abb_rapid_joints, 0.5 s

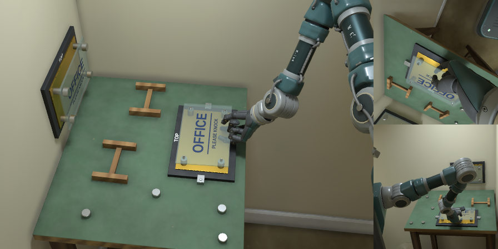R joints 21 111 -81 132 -2 -44 -62, 293 -500 923, 82 -51 -26, -27 6 -96, 0, tips 24 61 114, 22 89 126, 6 39 63, -13 90 121, -21 37 55. Torso joints 748. Base. Camera 597 399 1919, -15 -67 -73, -98 21 1
MoveAbsJ [20.8,110.6,-81.1,132.4,-1.7,-44.3,-62.5], vmax, fine, tool0;
g_MoveTo 0.0;
Set_thumb [24.2,61.2,113.6];
Set_index [21.8,88.5,125.7];
Set_middle [6.1,39.2,62.9];
Set_ring [-12.6,90.0,121.4];
Set_little [-21.4,37.4,54.6];
Set_torso [747.6];
Set_base [0.0,0.0,0.0];

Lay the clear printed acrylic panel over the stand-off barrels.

MoveAbsJ [20.8,110.5,-81.1,132.2,-1.7,-44.3,-62.5], vmax, fine, tool0;
g_MoveTo 13.4;
Set_thumb [14.3,40.2,124.1];
Set_index [22.7,93.1,126.0];
Set_middle [6.0,39.5,63.4];
Set_ring [-12.6,95.4,121.4];
Set_little [-21.4,37.3,54.6];
Set_base [0.1,-0.2,0.0];
